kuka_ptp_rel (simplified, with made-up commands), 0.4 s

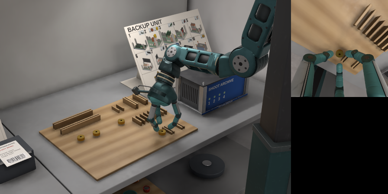R joints -38 7 78 40 -85 89, 304 264 51, 0 -1 -100, 58 -81 1, 38, tips 0 -28 153, 24 14 153, -24 14 153. Torso joints 839. Base. Camera -926 557 816, 87 -17 -46, -19 -98 -1

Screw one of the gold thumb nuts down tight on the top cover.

PTP_REL {A1 0.13, A2 0.54, A3 -3.38, A4 0.44, A5 2.09, A6 -1.99}
GRIP(37.0)
SET_index({index_x -1.3, index_y -1.0, index_z 0.0})
SET_middle({middle_x 1.8, middle_y -0.9, middle_z 0.0})
